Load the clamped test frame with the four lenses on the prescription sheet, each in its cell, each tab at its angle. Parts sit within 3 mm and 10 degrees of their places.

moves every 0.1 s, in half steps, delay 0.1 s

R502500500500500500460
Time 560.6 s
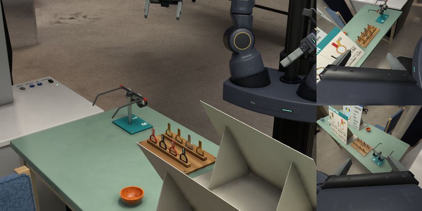C525 R503631729487559421401496513110e587579773 L600647642424565500528532590110e698583692

R509508487500502502460
R522522465502502504460
R536538444505504506500
R544550428507508507460
R547558420509512509460 L502498502
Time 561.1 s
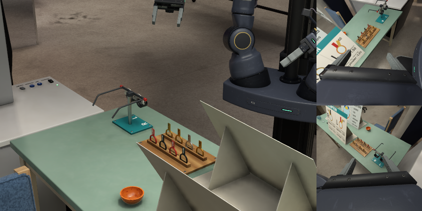C525 R508637720484561422401493515076e591579773 L599647641424565500528532590110e698583692

R547560420509512509461
R545564418507514507500
R543564421507518505500
R541566421505520506500 L500500500
R539568421503522506500
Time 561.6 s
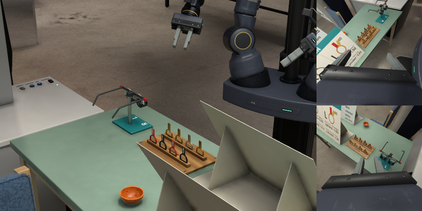C525 R520654699470565430405485527030e599581775 L600647642424565500528532590110e698583692

R538568425500522502500
R536568427498524500500
R529560436498522500500
R524550447496518498500
R519540458494516497500
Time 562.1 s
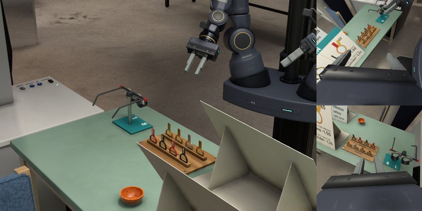C525 R529671680455564438413483545030e576579771 L600647641424565500528532590110e698583692

R518538460494516497500e301560450
R517546454494518497500e318576408
R518556448494520497500e362578369
R522564443494522497500e402578344
R519572437492524497500e431588335
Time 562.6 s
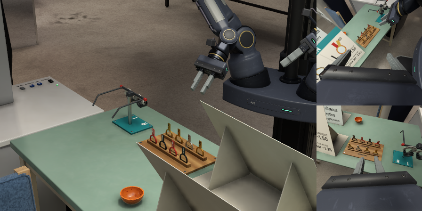C525 R534684668448563442420490560030e531593753 L599647641424565500528532590110e698583692

R515580434489524495500e450602343
R507588437487522493500
R498582450489518495500
R492570463494514497500
R487548475496508498500
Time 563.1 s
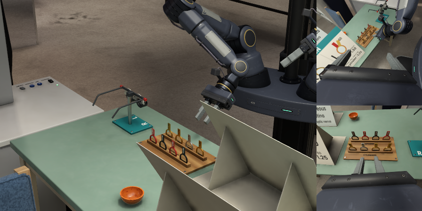C525 R536705652440561447433499574030e519618716 L600647641424565500528532590110e698583692

R491524491
hold
hold
hold
hold
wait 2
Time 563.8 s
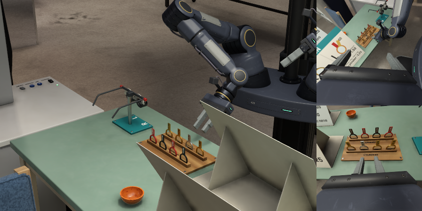C525 R534710650440560448434500576030e518625711 L600647641424565500528532590110e698583692

hold
Re492510503
Re475534511
R500498502e458564519
Re452582524
Re455590525
Re461596525
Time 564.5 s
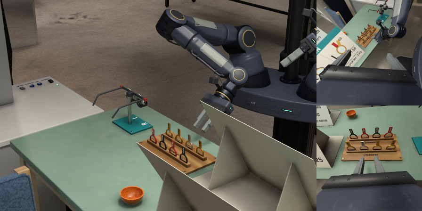C525 R535710650440560448434500576030e511636714 L600647641424565500528532590110e698583692

Re470596522
Re478598521
Re484604522
Re492586517
hold
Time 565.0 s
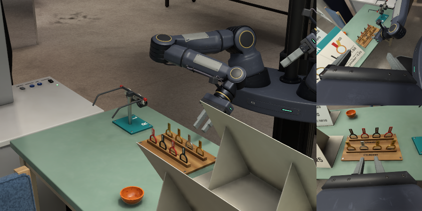C525 R534710650440561448434500575030e504661720 L600647641424565500528532590110e698583692

hold
R492480499500500500500
R479462494502502498500
R463448490504504496500
R450446488505504493500
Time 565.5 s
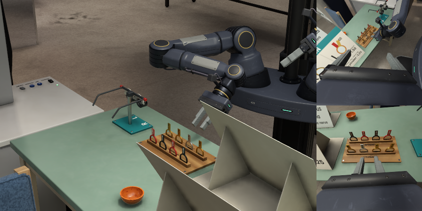C525 R532706649440561449435500576030e503664722 L600647641424565500528532590110e698583692

R431462480505504491500e488480540
R416486471507506491500
R418516467507506491500
R425534464505506491500
R444546468
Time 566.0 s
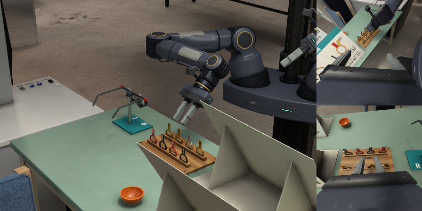C525 R514700643442568455439500579030e500659730 L600647641424565500528532590110e698583692

R459542475
R474534483500500500500
R480524486
R491512493
hold
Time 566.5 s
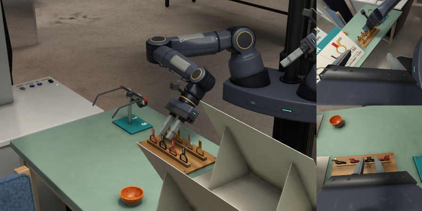C525 R504710636443571458440500580030e500664730 L600647641424565500528532590110e698583692

hold
hold
R502498500500500500470
hold
hold
R500500502
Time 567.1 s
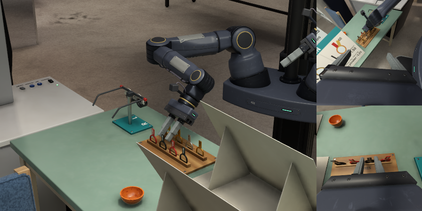C525 R503710636443570457440500580030e500664730 L600647641424565500528532590110e698583692

hold
hold
hold
hold
R502478502e500498500
R502454502
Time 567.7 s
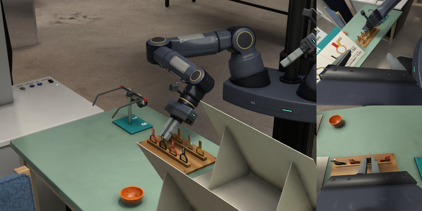C525 R503710636443570457440500580012e500664730 L600647641424565500528532590110e698583692

R500428504
R501414506
R498400520
R497400541e496446537
R494412569e491456565
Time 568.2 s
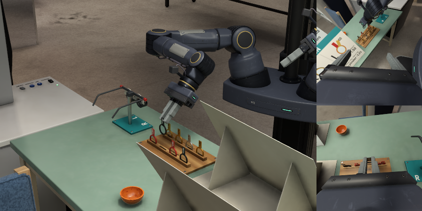C525 R503692637443570457440500580012e500654732 L600647641424565500528532590110e698582692

R490434592e492466586
R486460606e494476603
R485478614e499488615
R479490615
R471494614
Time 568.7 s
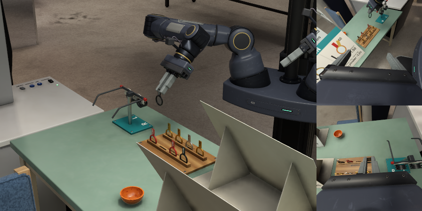C525 R500677660443570457440500580012e498646754 L600647641424565500528532590110e698583692

R453498602e523516626
R440502589e529522613
R441518563e524532586
R452532540e516536554
R474538519
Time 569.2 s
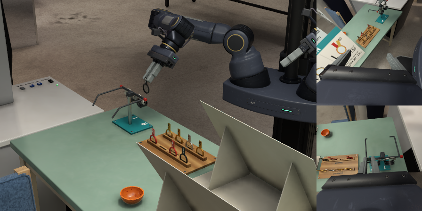C525 R487678684444571457440500580012e503650784 L599647641424565500528532590110e698583692

R493532507
R502518502
R502506502
hold
hold
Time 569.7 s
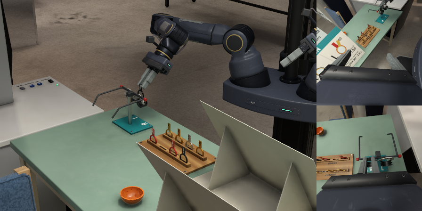C525 R484685687443570457440500580012e504655788 L599647641424565500528532590110e698583692

hold
hold
R504498500
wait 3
R502504500
R500510500
